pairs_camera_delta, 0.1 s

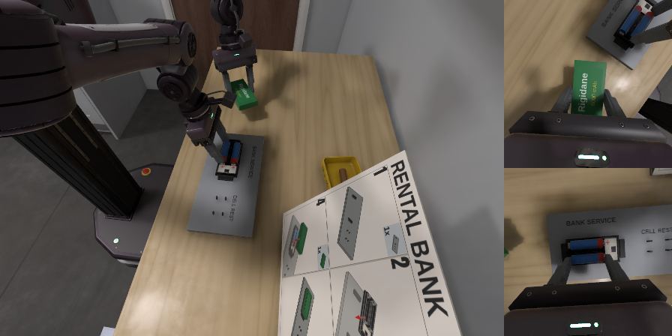R -79 -54 644, 33 58 74, -11 81 -58, 64. L -33 -227 727, 14 79 60, -92 33 -22, 56. Base. Camera 545, -1 -57 -82

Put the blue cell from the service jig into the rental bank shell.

R: position x=+0 y=+2 z=+2 rotation rx=+1.0 ry=+0.3 rz=-0.2 grip=-9 | L: position x=+0 y=+0 z=+0 grip=-10 | base forward=+0 left=+0 turn_left=+0.0
